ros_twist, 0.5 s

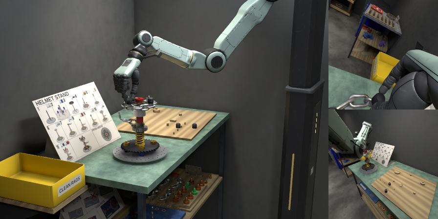R 467 566 272, -7 6 -100, 16 99 5, 8, tips 19 37 149, 21 75 150, 8 52 82, -13 49 73. Camera -607 2163 763, 48 -84 -27, -87 -49 0

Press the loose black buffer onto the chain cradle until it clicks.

twist: {linear: {x: 0.001, y: -0.009, z: 0.016}, angular: {x: 0.00, y: 0.00, z: 0.00}}
gripper: {position: 0.000}
thumb: {thumb_x: -0.002, thumb_y: -0.003, thumb_z: 0.003}
index: {index_x: 0.001, index_y: 0.002, index_z: 0.001}
middle: {middle_x: 0.000, middle_y: 0.002, middle_z: -0.003}
ring: {ring_x: 0.000, ring_y: 0.001, ring_z: -0.002}
